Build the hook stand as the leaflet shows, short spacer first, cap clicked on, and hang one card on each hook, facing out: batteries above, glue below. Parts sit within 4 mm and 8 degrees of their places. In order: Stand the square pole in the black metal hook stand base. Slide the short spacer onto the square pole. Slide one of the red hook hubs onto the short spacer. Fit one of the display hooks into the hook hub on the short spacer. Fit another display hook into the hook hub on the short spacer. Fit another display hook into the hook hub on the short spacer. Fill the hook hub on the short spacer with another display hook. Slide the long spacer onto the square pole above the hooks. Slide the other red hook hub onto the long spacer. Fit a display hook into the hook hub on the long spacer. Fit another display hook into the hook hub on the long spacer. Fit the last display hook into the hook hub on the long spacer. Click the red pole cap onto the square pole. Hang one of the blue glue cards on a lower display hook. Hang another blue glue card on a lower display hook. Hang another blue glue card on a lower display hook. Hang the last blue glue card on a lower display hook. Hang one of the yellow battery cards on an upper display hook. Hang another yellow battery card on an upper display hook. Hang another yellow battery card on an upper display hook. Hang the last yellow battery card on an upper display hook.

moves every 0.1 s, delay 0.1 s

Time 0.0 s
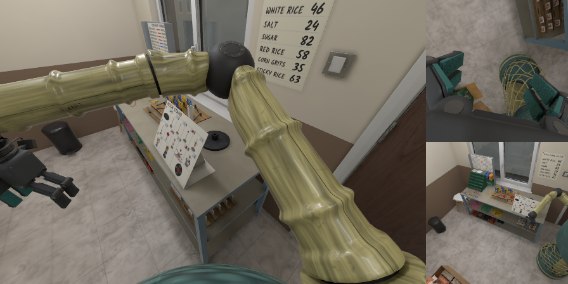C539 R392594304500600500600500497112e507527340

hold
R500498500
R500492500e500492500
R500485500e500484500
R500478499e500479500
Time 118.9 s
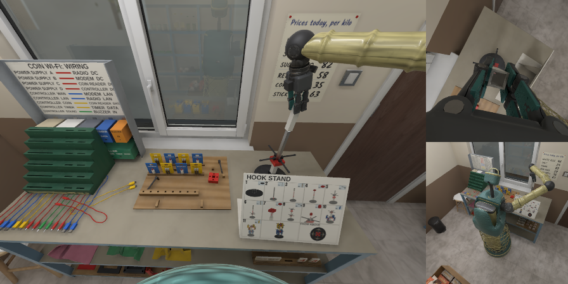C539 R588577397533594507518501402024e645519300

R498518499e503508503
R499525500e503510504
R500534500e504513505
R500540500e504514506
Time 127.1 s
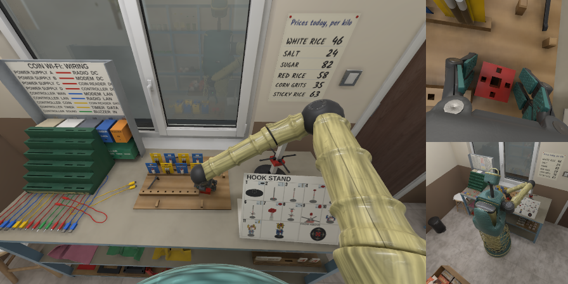C539 R491687380509590542598499481078e585566356

hold
R499500500500501500460
R500500500500501500460
R500500500500500500460
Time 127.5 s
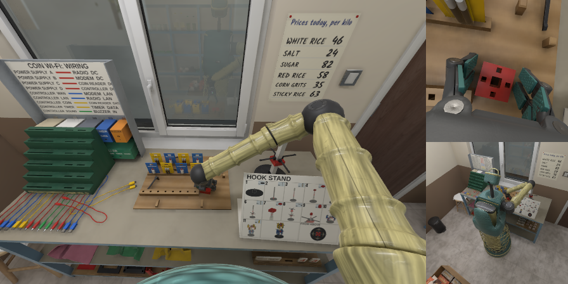C539 R491686380509590542598499481070e585566356

R500500500500500500460
R500500500500500500490
R500500500500500500490
R499500500500500500490
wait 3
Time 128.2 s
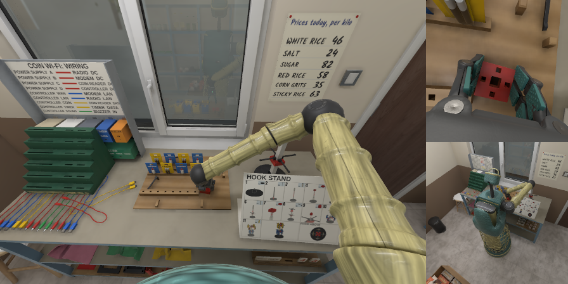C539 R491686380509590542598499481057e585566356

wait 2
R500491499
R501481499
R503472500
R507467502500502500500e513479493
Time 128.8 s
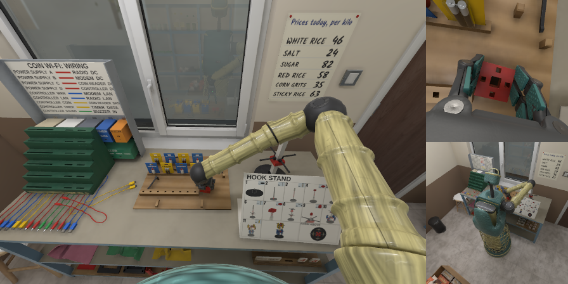C539 R491681379509590542598499481057e586560355

R517464504500506500500e518479491
R528463506500510500500e527476487
R537460507500513500500e532474483
R544457508499515500500e536473479
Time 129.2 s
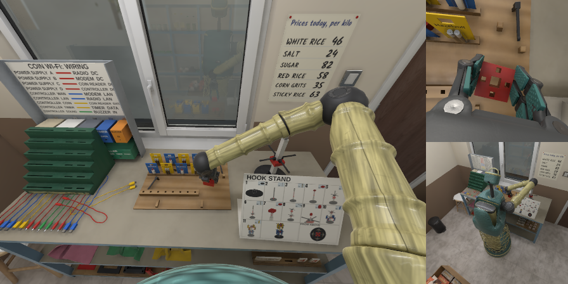C539 R500665381513590541595500470057e598550349

R547454510499517499500e539471476
R547455509500517499500e537475475
R547455509500517499500e537476473
R547455510500517500500e534477472
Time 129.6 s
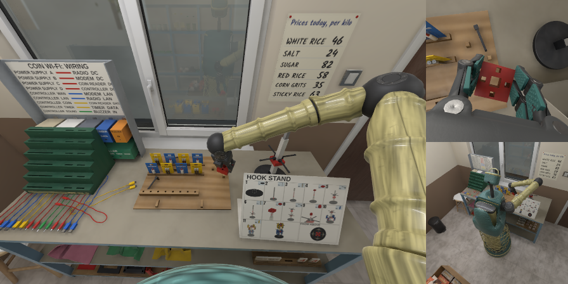C539 R518648384521591537587500451057e611541341

R548455510500517500500e532480471
R548455510500517499500e530482471
R547455510499517499500e527484472
R547455510499517499500e525484472
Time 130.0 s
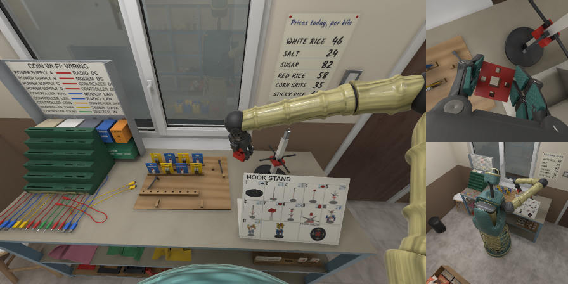C539 R539628388529591531572500431057e626533328

R548454510500517500500e524486472
R547455509500517500500e522488473
R548455509500517499500e518489475
R548455510500517499500e515489477
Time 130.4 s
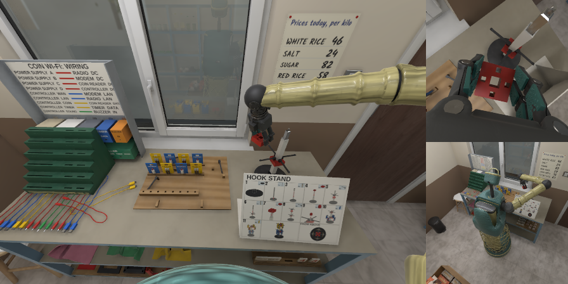C539 R559609392535591522552501415057e637527315

R544457509500516499500e512490480
R541461508500515499500e510492483
R535468507500513499500e507494487
R530476507500511499500e505496491
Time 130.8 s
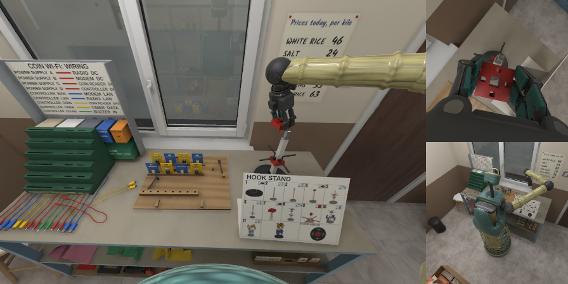C539 R579590395539591513531500405057e643523306

R521494505500508499500
R514509503500505499500
R507514502
R502511501
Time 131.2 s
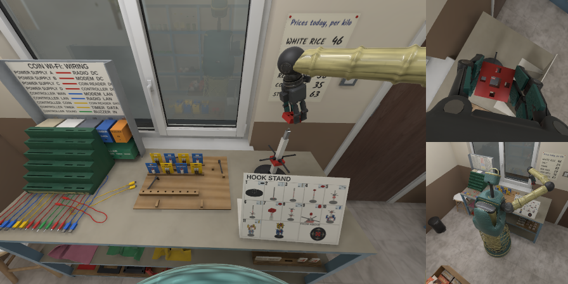C539 R589587397541591508519500402057e645523303

R499506500
hold
hold
hold
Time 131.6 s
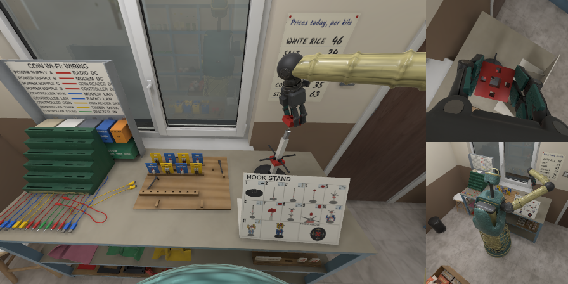C539 R590590398541591508518500402057e646524304

R500505500500501500500
R500511500
R500515500e503508503
R500515500
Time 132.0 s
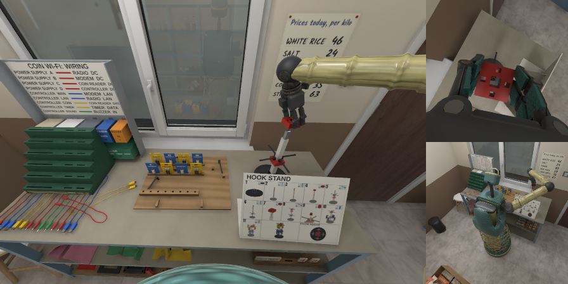C539 R590593398541591508518500402057e646525304

R500514499
R499513499
R499512499
R499512500
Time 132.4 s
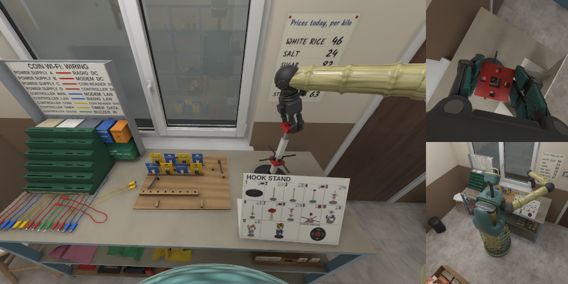C539 R590601398541591508518500402057e646528306

R500515500e502508503
R500518500e502510504
R500518500
R499517500
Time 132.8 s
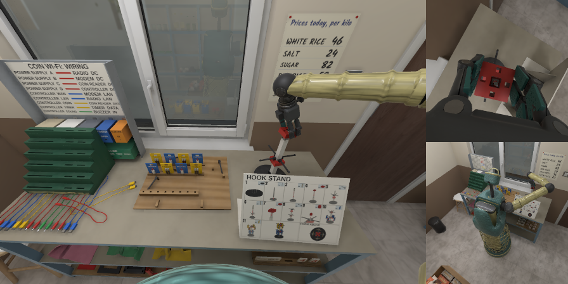C539 R590607398541591507518500402057e647530307

R498512499
R499508499
hold
hold
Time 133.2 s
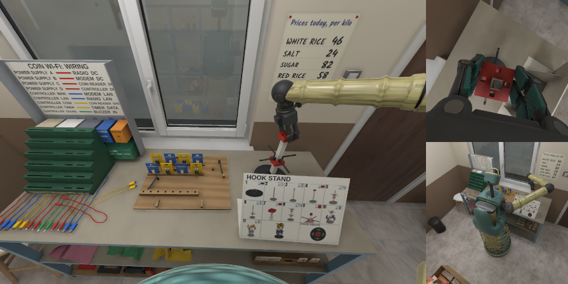C539 R590612398541591508518500402057e647532308

hold
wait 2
R499500500500500500517
hold
hold
